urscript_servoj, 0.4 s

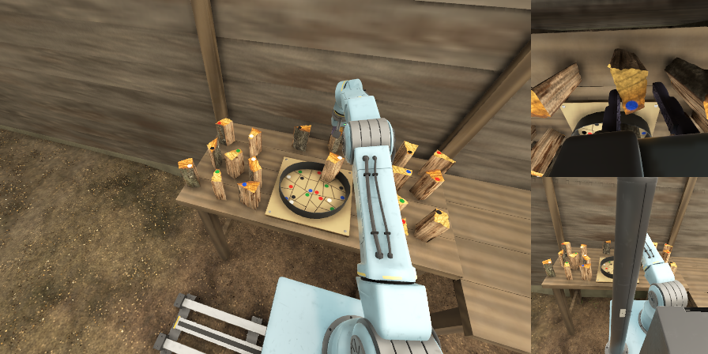R joints -14 68 -14 42 -7 75 -27, 783 126 119, 13 2 -99, 17 -98 0, 42. Torso joints 532. Base. Camera 12 205 733, 59 17 -79, 27 -96 0
servoj([-0.2487, 1.1926, -0.2397, 0.7261, -0.1189, 1.3082, -0.4654])
rq_move(105)
set_torso([0.532])
set_base([0.000, 0.000, 0.0000])

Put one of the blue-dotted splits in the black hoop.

rq_move(251)
